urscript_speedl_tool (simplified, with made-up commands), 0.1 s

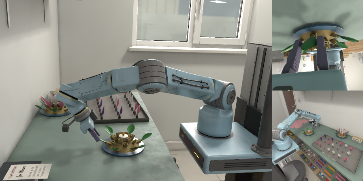R -137 456 970, 53 84 8, -17 1 98, 30. Base. Camera 508, 1 27 96, 100 -4 0

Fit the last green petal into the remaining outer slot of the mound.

speedl(in_tool([-0.019, -0.001, 0.038, 0.00, 0.00, 0.00]), a=5)
rq_move(182)
set_base([0.000, 0.000, 0.00])
